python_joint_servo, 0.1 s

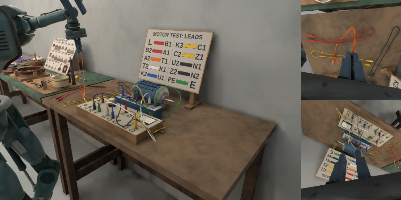R joints 124 58 -84 109 113 -87 -25, 426 -195 468, 35 34 -87, -93 19 -31, 20. L joints 99 106 -84 126 91 -99 -47, 283 461 265, 10 6 -99, 91 40 11, 3. Torso joints 454. Base. Camera 556 -858 456, 11 92 -37, 99 -11 0
right.servo_j([2.159, 1.017, -1.466, 1.895, 1.975, -1.522, -0.443])
right.gripper.move(0.020)
left.servo_j([1.726, 1.853, -1.466, 2.202, 1.593, -1.733, -0.816])
left.gripper.move(0.003)
torso.move(0.454)
base.move(0.000, 0.000, 0.000)

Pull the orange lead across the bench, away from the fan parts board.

left.servo_j([1.770, 1.759, -1.322, 2.161, 1.661, -1.883, -0.763])
left.gripper.move(0.000)
